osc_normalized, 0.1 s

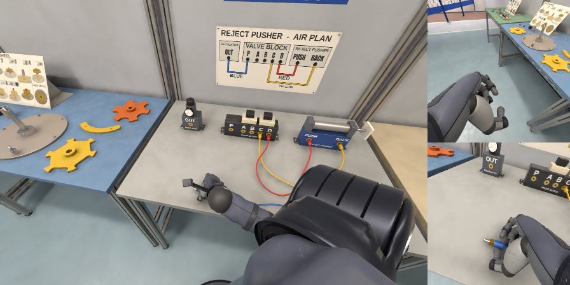R 410 -258 1, 35 24 -91, 57 -82 0, 14, tips 17 26 106, 17 68 107, 6 43 74, -10 40 66, -21 39 60. L 437 384 238, 28 -52 -81, -82 -57 8, 14, tips 17 -26 107, 17 -68 108, 7 -43 74, -10 -40 66, -21 -39 60. Base. Head -42 45. Camera 110 -54 635, 52 -47 -71, -67 -74 0

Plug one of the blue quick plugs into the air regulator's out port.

[0.003, 0.002, -0.011, 0.000, 0.000, 0.000, 0.71, 0.000, 0.000, 0.000, 0.000, 0.000, 0.000, 0.000, 0.000, 0.000, 0.000, 0.000, 0.000, 0.000, 0.000, 0.000, 0.000, 0.000, 0.000, 0.000, 0.000, 0.000, 0.70, 0.000, 0.000, 0.000, 0.000, 0.000, 0.000, 0.000, 0.000, 0.000, 0.000, 0.000, 0.000, 0.000, 0.000, 0.000, 0.000, 0.000, 0.000, 0.000, 0.000]
